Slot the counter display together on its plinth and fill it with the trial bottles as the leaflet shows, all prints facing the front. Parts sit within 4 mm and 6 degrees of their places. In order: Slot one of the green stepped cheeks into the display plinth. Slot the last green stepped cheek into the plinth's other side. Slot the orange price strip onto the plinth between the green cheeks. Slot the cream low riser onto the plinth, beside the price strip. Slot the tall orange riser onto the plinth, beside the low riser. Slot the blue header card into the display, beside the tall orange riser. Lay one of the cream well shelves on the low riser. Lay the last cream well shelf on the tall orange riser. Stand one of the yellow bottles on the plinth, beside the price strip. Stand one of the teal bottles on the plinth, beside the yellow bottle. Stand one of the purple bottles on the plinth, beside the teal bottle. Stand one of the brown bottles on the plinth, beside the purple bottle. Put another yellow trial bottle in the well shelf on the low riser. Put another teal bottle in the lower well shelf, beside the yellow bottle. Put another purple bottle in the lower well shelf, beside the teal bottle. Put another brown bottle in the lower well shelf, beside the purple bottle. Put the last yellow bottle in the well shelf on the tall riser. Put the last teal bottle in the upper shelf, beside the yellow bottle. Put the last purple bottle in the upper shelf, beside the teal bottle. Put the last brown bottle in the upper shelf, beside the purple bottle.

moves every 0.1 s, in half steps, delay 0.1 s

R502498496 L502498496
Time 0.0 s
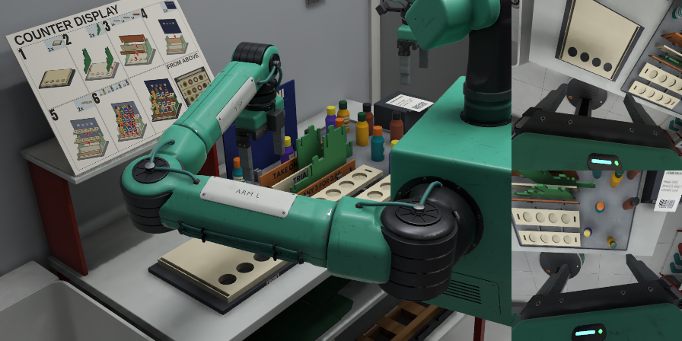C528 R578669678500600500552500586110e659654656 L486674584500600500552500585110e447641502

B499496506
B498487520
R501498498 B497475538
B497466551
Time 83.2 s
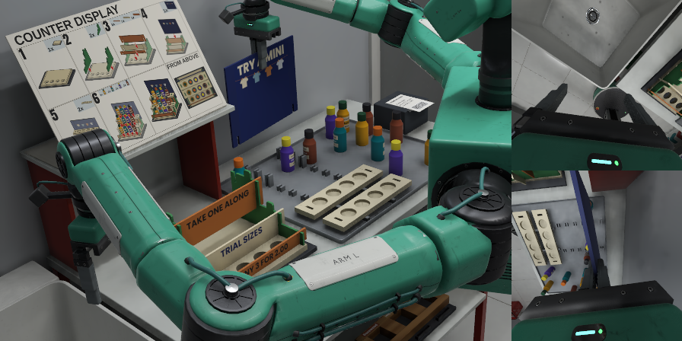C528 R487661693500600500420500560005e575638687 L425674494500600500531500595110e479641420

R516466391499474499500e501460493
R483474384499488499500e468466484
R457480382500500500500e443456473
R446482383500508500500e428454465
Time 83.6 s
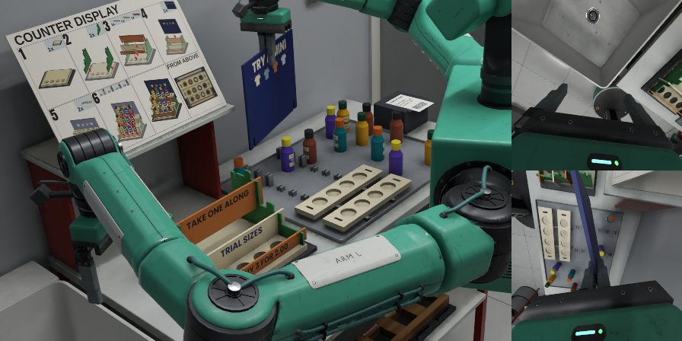C528 R491653671500600500410500544005e577629686 L426674494499600500531500595110e479640420

R441482385500514500500e418464458
R436484390500516500500e413472453
R431486393500516500500e407474444
R428490396499516501500e411478440
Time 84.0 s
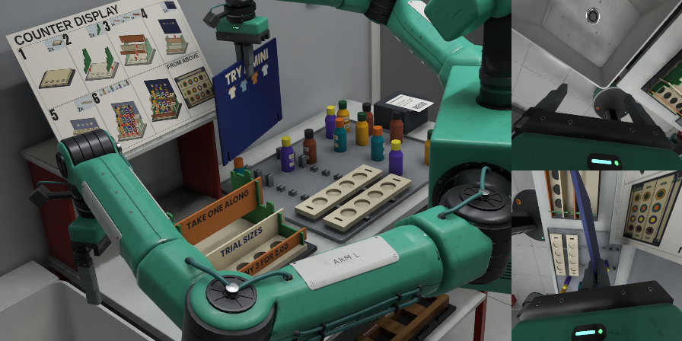C528 R477649647501600501414500552005e560620678 L426674494499600500531500595110e479640420

R425492396499516501500e411480432
R425494399501516501500e410482423
R427498403501516501500e413490420
R433506411500516500500e423496421
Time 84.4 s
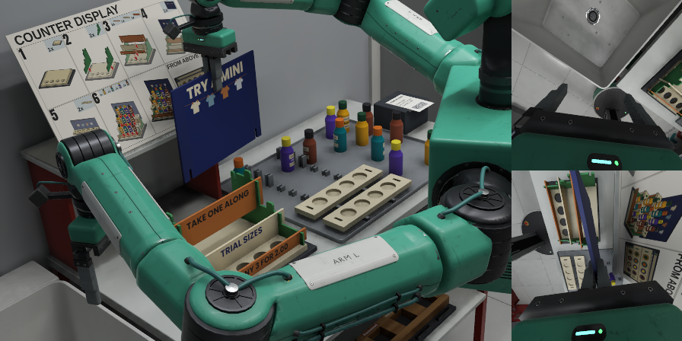C528 R460648624501600501421500562005e541615663 L425674494499600500531500595110e479640420

R449520432499512501500
R466532457500508503500
R485536481
R499532499
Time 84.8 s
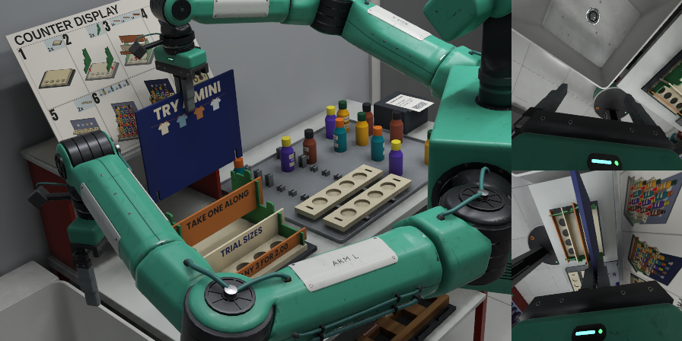C528 R448652608501600501427500569005e529616651 L425674494500600500531500595110e479640420

R503518503
hold
hold
hold
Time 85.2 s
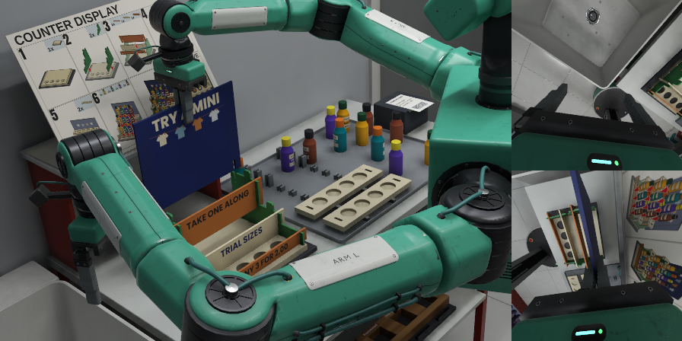C528 R447657608500600501428500569005e528618651 L426674494499600500532500595110e479640420

R504498501
hold
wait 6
R504496504
hold
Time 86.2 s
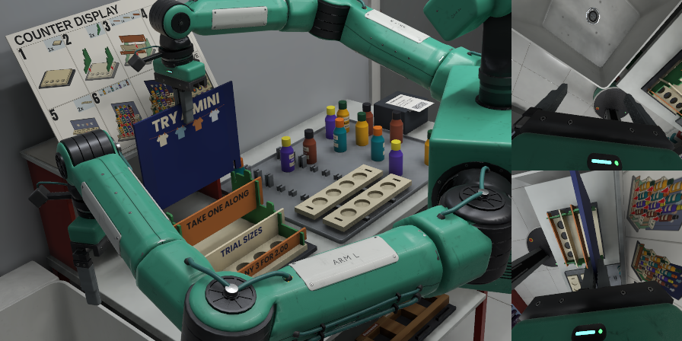C528 R447657608500600501428500569005e528618651 L425674494499600500531500595110e479640420

hold
R504498501
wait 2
R504502501
R503508500
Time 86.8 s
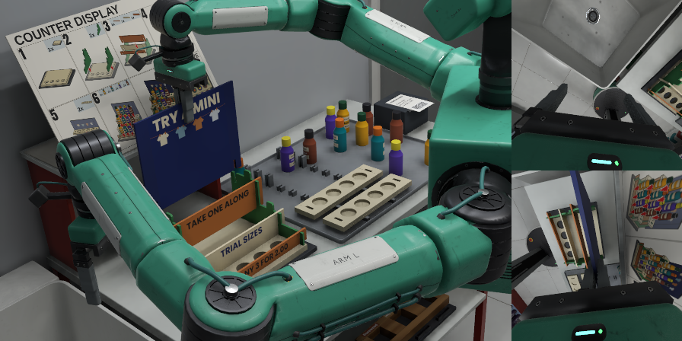C528 R448657608500600501428500569005e528618651 L425674494499600500531500595110e479640420

R503512500499502501500
R503514500
R504518501500500500500
R504522501
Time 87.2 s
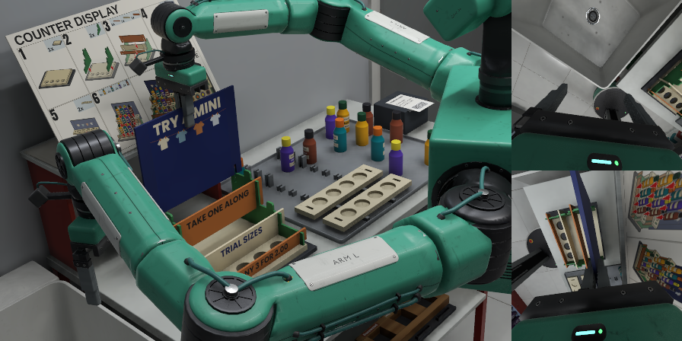C528 R448660608500600500428500570005e528620652 L425674494499600500531500595110e479640420

R504522501e497508500
R504520501e497506500
R503516500
R503512500
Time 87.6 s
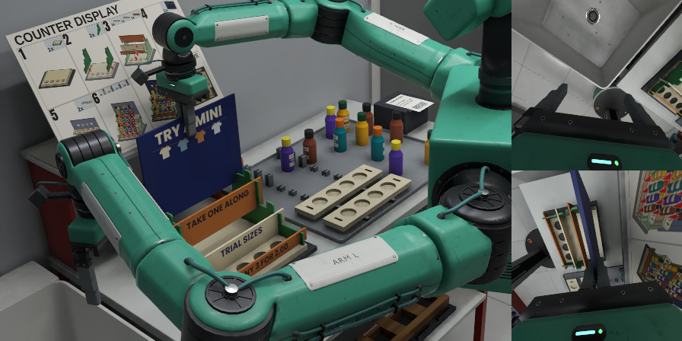C528 R448665608500600500428500569005e528622653 L425674494500600500531500595110e479640420

hold
hold
hold
R504508501
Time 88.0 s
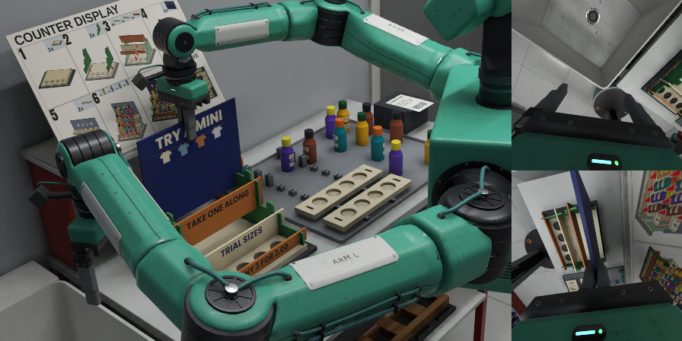C528 R448667608500600500428500569005e528623653 L425674494499600500531500595110e479640420

R503518500
R501520501
R503516500
R504510501
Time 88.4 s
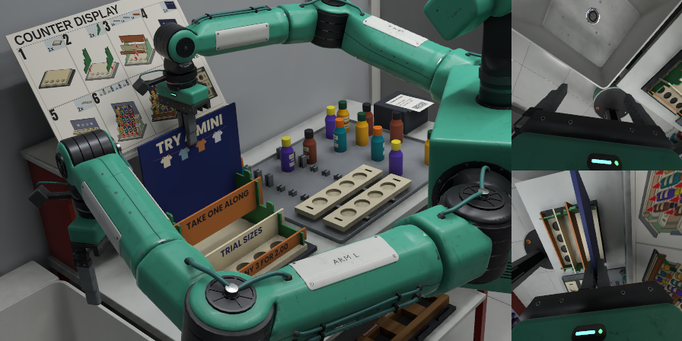C528 R448670608500600500428500569005e528624654 L425674494499600500531500595110e479640420

hold
hold
hold
R501500501500500500515
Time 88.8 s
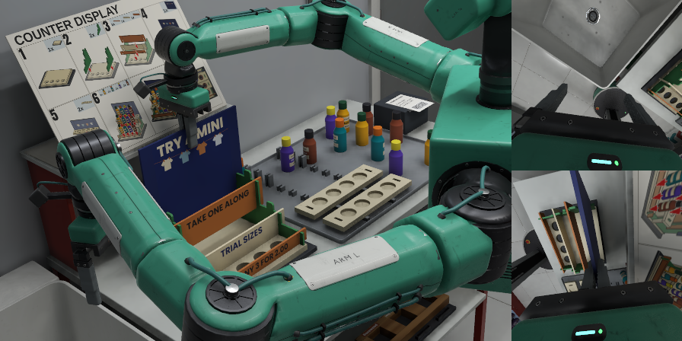C528 R448671608500600500428500569005e528625654 L426674494499600500531500595110e479640420

hold
R504500501
hold
hold
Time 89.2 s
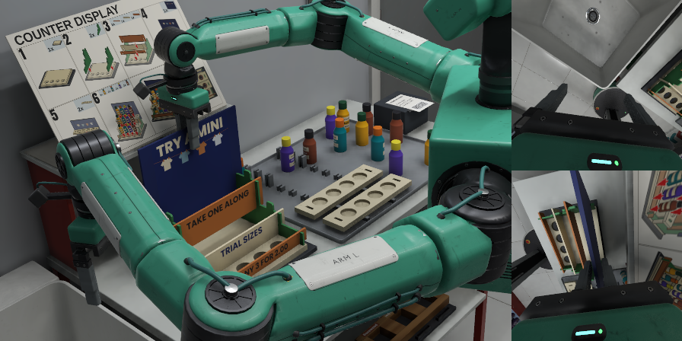C528 R448672608500600501428500569020e528625654 L425674494500600500531500595110e479640420

hold
R501480501
R501462501
R503446500e497478486
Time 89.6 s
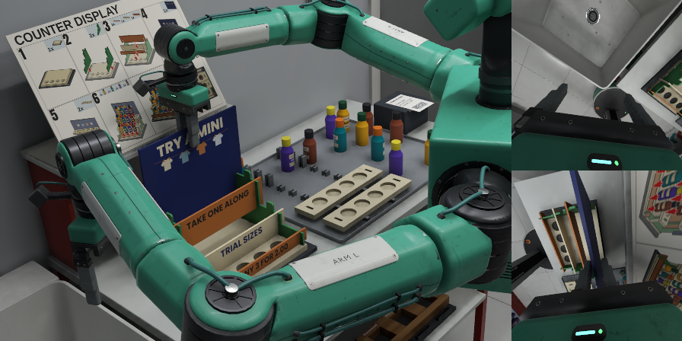C528 R448669608500600501428500570020e528625654 L425674494500600500531500595110e479640420

R507442501500502500500e501472487
R526446505500510500500e514474502
R551460510500520500503e527482523
R584482519500532500500e552488550
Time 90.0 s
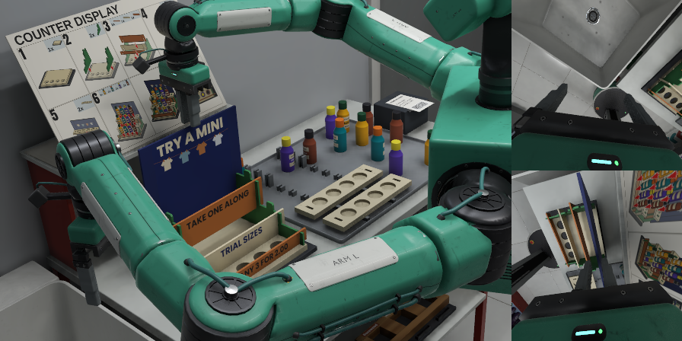C528 R451658609500600501432500573020e530619653 L425674494500600500531500595110e479640420

R608502526500544500503e570496566
R618526530500550500500e580508573
R617544531499550499504e581518569
R611558531499548499500e581526563
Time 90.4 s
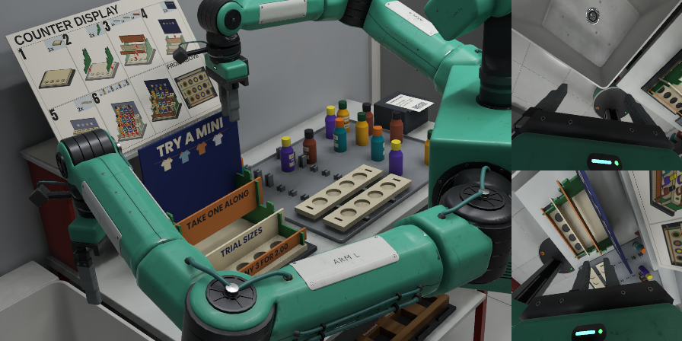C528 R473660614499600501459499591030e545617667 L426674494499600500531500595110e479640420

R607568533499548499504e582532559
R604572536499548499500
R604572536499548499504
R603574534500548500500
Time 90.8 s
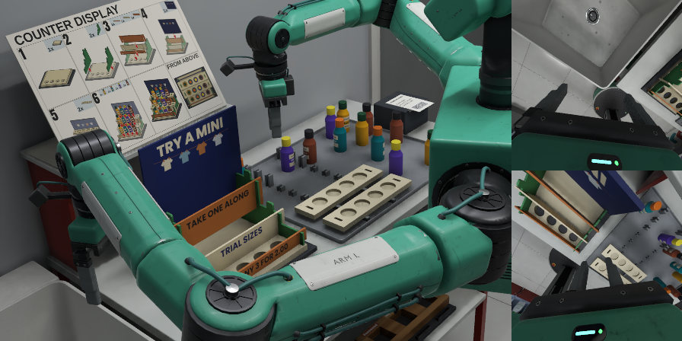C528 R496675621500600500494500600038e564623680 L426674494500600500531500595110e479640420

R600574534501546499500
R599574536500546497500
R597574534499546499500
R597576534500544500500e604542519
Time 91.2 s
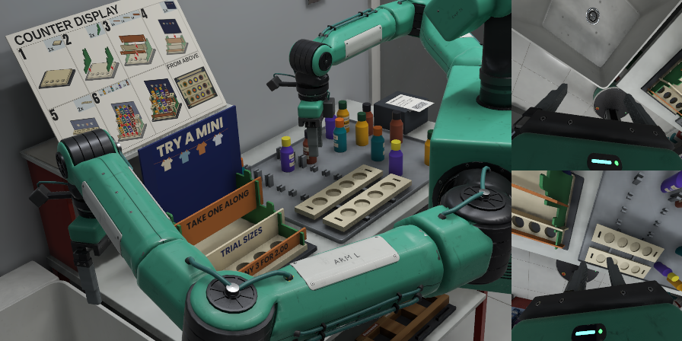C528 R517692629500600500529500596038e584634689 L426674494500600500531500595110e479640420

R596578533500544500503
R590580533500542500500
R586584532500540500500
R567580522500532500500
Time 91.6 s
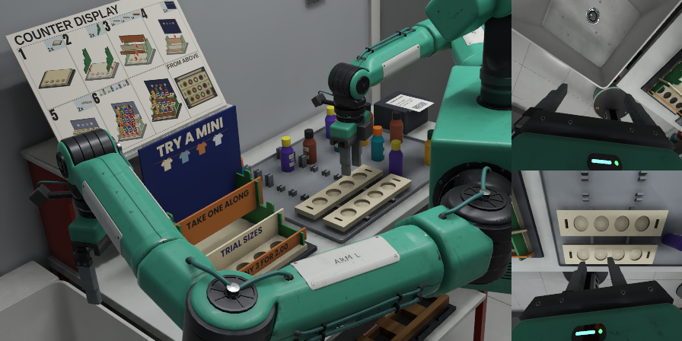C528 R537710636500600500559500581041e608644692 L426674494499600500531500595110e479641420

R547574514501522499500
R523558508501510499500
R509540503
R503520500
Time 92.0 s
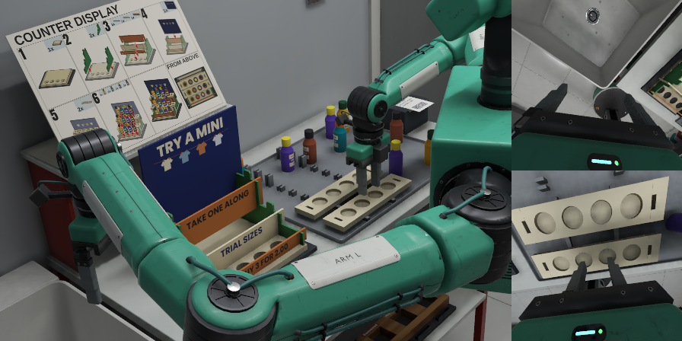C528 R545725639500600500569500572041e620650690 L426674494499600500531500595110e479641420

hold
hold
hold
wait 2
R500498497
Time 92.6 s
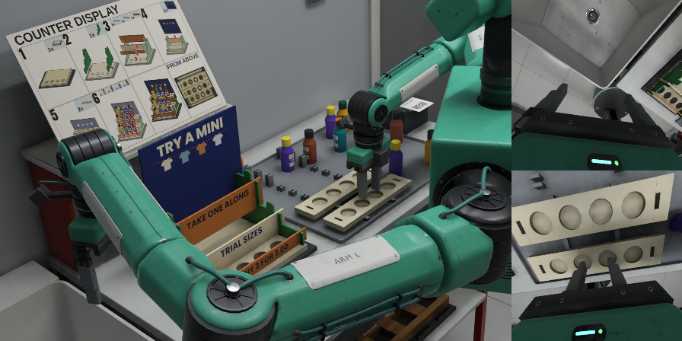C528 R546726639500600500569500572041e620651690 L426674494499600500531500595110e479641420

R498498496
hold
hold
hold
R499508499499502501500
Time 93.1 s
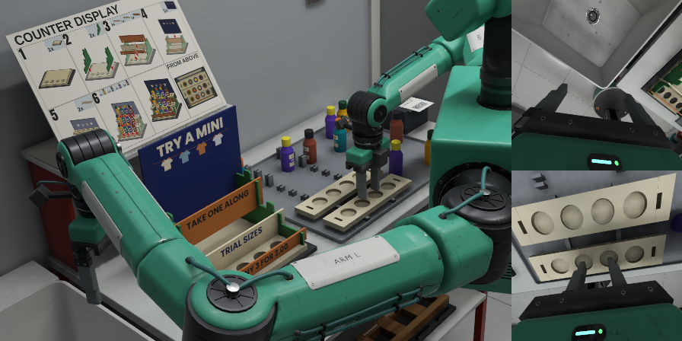C528 R545726639500600500569500572041e619651691 L426674494499600500531500595110e479641420

R497518497
R498522496
R500518497
hold
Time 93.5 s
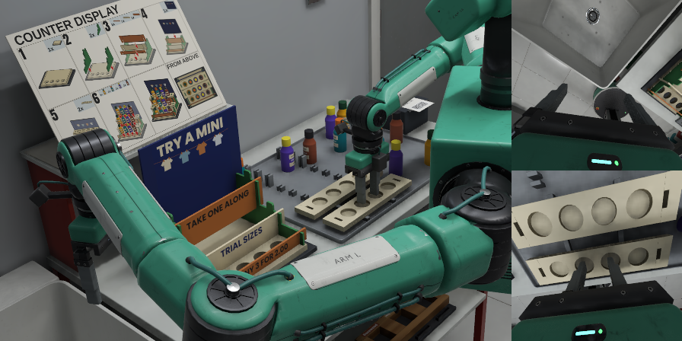C528 R544730639500600500570500572041e618651691 L426674494499600500531500595110e479640420

hold
R503498500500500500460
hold
hold
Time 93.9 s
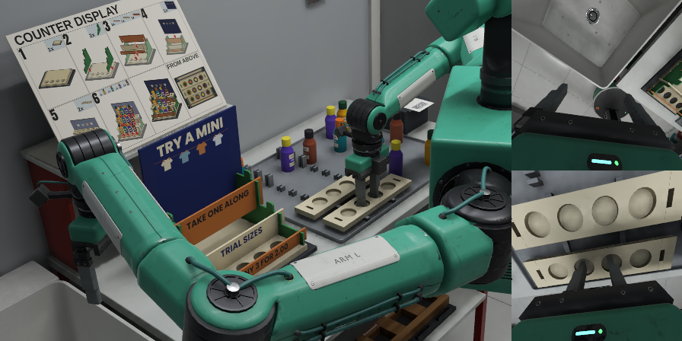C528 R544731639500600500570500572030e617651691 L426674494499600500531500595110e479640420

hold
hold
hold
R501480499
R500460497
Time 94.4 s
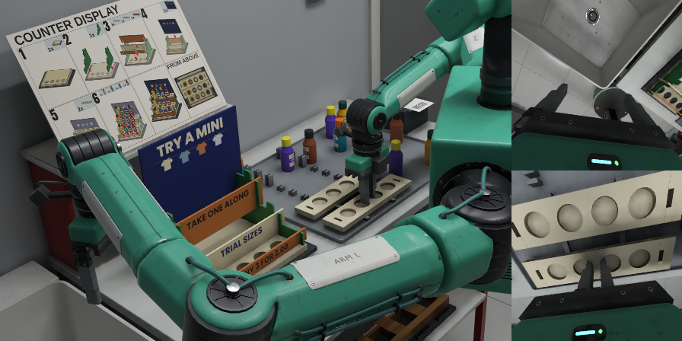C528 R545731639500600500570500572013e617651691 L426674494499600500531500595110e479641420

R491448492
R478444482500498500500e468480502
R450444463500496500500e415468508
R424448444e373462506
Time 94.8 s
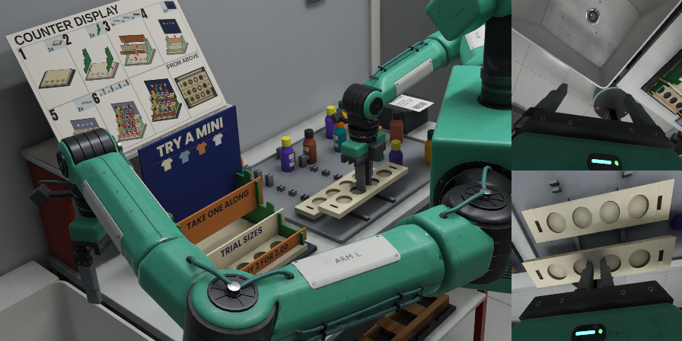C528 R541719636499600500569501572013e616649691 L426674494499600500531500595110e479640420

R406454433500498500500e350460495
R399456429500496500500e344460481
R398460428e352458470
R395466428
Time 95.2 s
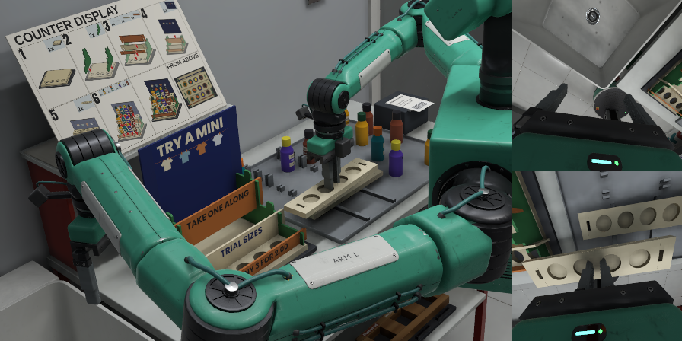C528 R520710622500600500567500574013e586640690 L425674494499600500531500595110e479640420

R391470429
R388474432499502501500
R387480434
R388484435499502501500e394490432
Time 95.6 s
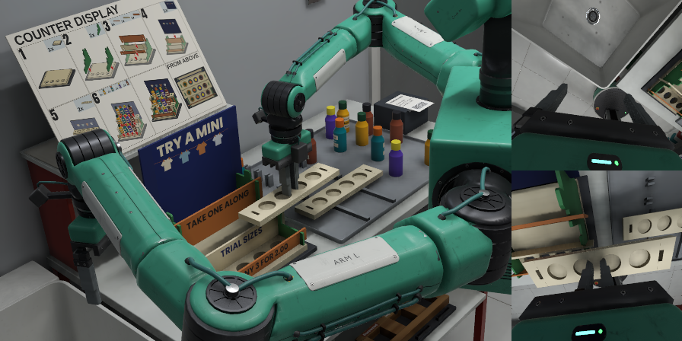C528 R495704607501600500568500573013e556634679 L425674494499600500531500595110e479641420

R391488438500502503500e400490425
R398492445501502501500
R420504457
R445514470499502501500
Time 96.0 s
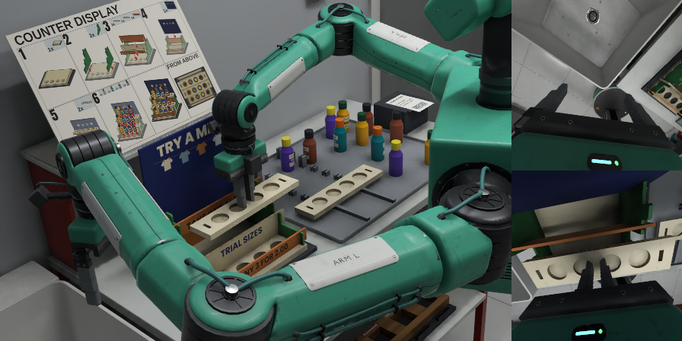C528 R472702593501600500569499573013e535632663 L425674494499600500531500595110e479640420

R473524488
R494530500
R504522504
R503506503
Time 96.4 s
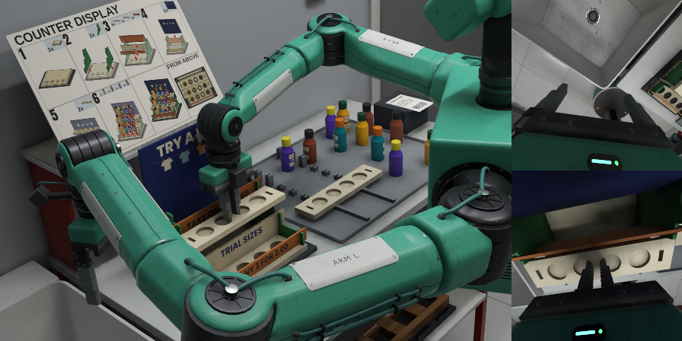C528 R467707590501600500569500572013e528636658 L426674494499600500531500595110e479640420

hold
hold
hold
hold
R504498504
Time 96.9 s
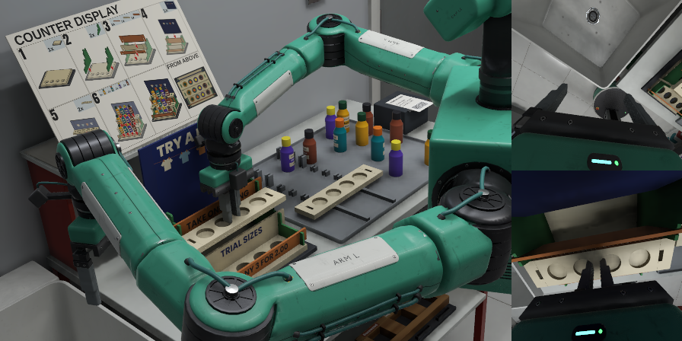C528 R467707590500600500569500572013e528636658 L425674494499600500531500595110e479640420

hold
hold
R504498501
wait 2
R501498501
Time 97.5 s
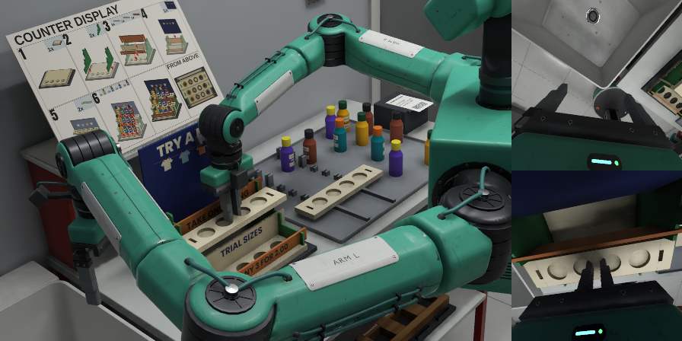C528 R467707591500600500569500572013e529636658 L425674494499600500531500595110e479640420

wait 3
R501502501
R500506500500500503500
R500512500
R503514500
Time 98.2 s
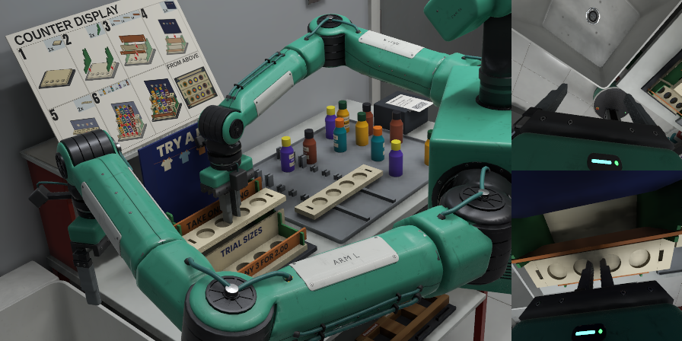C528 R467708591500600500569500572013e529637658 L425674494499600500531500595110e479640420

R503516503
R501516501e496504496
R501514501
R503510500
